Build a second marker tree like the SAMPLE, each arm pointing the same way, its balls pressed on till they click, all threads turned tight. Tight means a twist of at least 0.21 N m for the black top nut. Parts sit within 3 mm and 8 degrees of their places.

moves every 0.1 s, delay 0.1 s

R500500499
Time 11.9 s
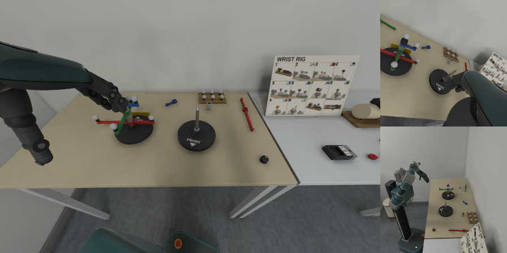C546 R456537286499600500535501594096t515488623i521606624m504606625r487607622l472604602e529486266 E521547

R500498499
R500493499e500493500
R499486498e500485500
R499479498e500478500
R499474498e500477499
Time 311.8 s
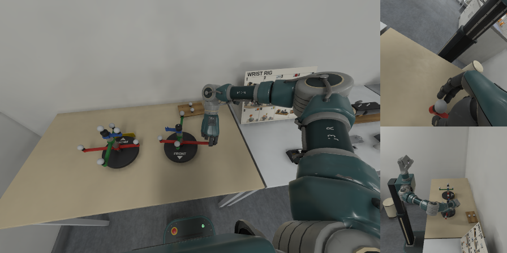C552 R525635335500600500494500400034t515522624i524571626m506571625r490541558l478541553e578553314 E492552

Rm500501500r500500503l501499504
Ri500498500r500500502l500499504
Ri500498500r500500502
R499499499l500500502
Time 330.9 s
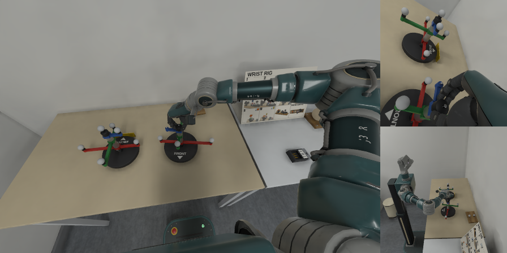C552 R487612337500600499406501534019t522529624i523563625m506562625r490542556l478541551e586544309 E492552

hold
Rt495532486
R499500499500500500500
hold
hold
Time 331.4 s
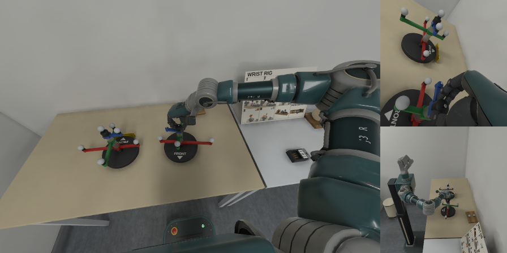C552 R487613337499600500406500534018t523529624i523563625m506562625r490542556l478541551e586544309 E492552

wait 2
Rt496519494i499490497m500491496
Rt500502500i500499500m500499500
Rt500499500i500501500m500501500
Rt500499500i500502500m500502500
Rt499499500i500502500m500502500
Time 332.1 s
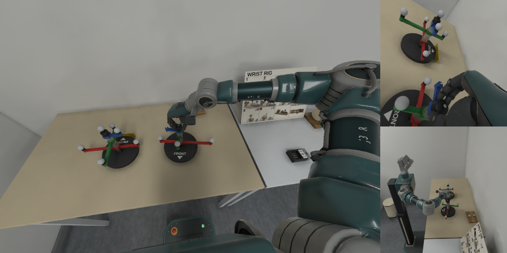C552 R487613337499600500406499534022t524527624i523565625m506563625r490542556l478541551e586544309 E492552

R499500498t499498500i500502500m500503500
Rt496493500i500508500m500509500r500498502l500499502
Rt494493500i500507500r500498506l500498505
Rt494496500l500499504
R499501498t496499500m501502500
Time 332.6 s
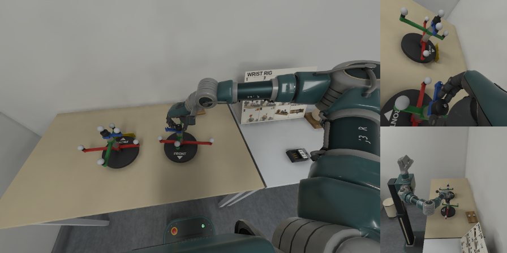C552 R487613337500600500406500534035t520521624i523572625m506572625r490541558l478540553e586544309 E492552

Rt497500500r500500502l501500502
Rr500500502
Rr500500502l500500502
Rr500500502l500500502
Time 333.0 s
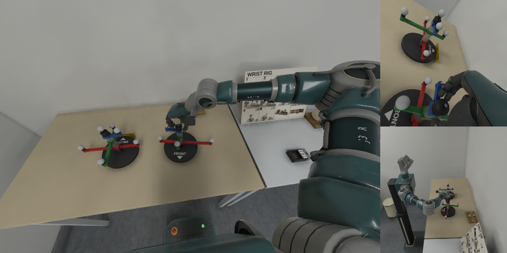C552 R487613337500600500406500534038t515520624i523573625m507573625r490540563l479540557e586544309 E492552

Rr500500502
R499499498r500500502
R498498498l500500501
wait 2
R499499498
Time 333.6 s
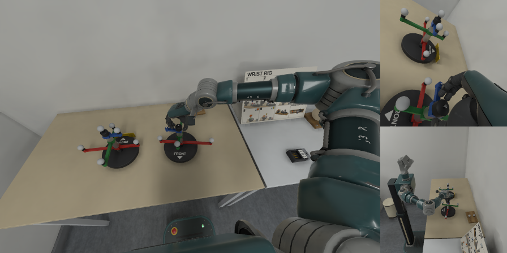C552 R486613337500600500406500534038t515520624i523573625m507573625r490540566l478540559e585544309 E492552

Rl501499500
hold
Rt500502500i500498500m500497500
Rt500505500i500495500m500495500
R499500499500499500500
Rt500504500i500495500m500495500
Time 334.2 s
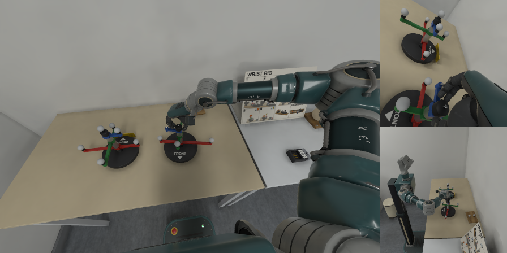C552 R486612336500600500406500534032t515523624i523570625m507570625r490540566l479539559e585544309 E492552

R499500499500499500500t500503500i500495500m500495500
R499499498500499500500t500499500i500495500m500495500e497489500
R499499499i500495500m500495500e495481500
R499499499501499499500t499500500i500499500m500499500e496484500
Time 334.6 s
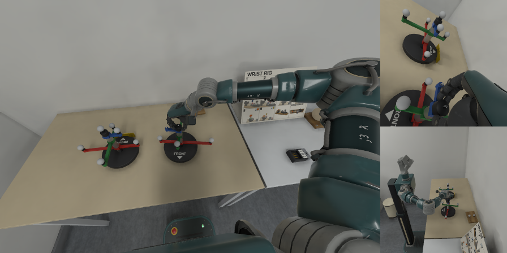C552 R486612336499600499405500533026t515524624i523565626m507565626r490540566l479539559e585543309 E492552

R500500499t501512498i499496499m499495498r500500499l500501499e499495500
Rt502522495i499491497m499491496r500500497l500500498e500500500
Rt502526492i498488496m499488495l501500497
Ri498487495m500488494r500500497l501500497
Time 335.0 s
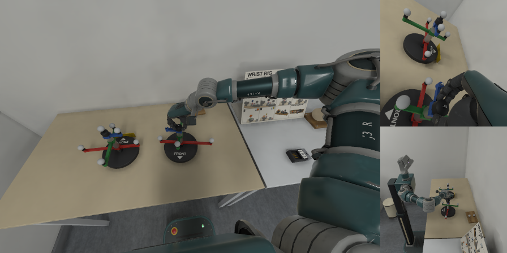C552 R487613337500600500405500532022t515527624i524564625m506564625r490540564l479539558e584539309 E492552

R499499499500500500500t502525492i498485495m500486494r500500497
Rr500500497l500500498
Rr500500497l500500498
R499499498t502523492i498487496m499488495r500500497l500500498
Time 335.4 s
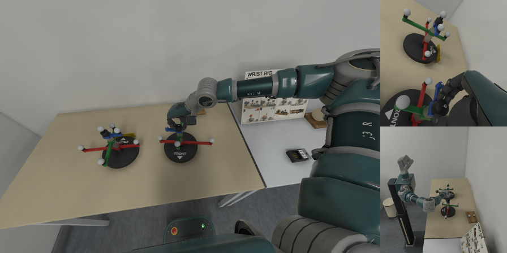C552 R487613337500600500405500532021t515527624i524563625m507563625r490540561l479539555e584539309 E492552

Rt502522493l500501498
Ri498488496m499489496r500501498l500501498
Rt501521494
Rt501520494l500501499
Rr499501499l500501499
hold
Rt501515496i499491497m500492497
R499500499500502500500t500505499i499497499m500497499r501500500
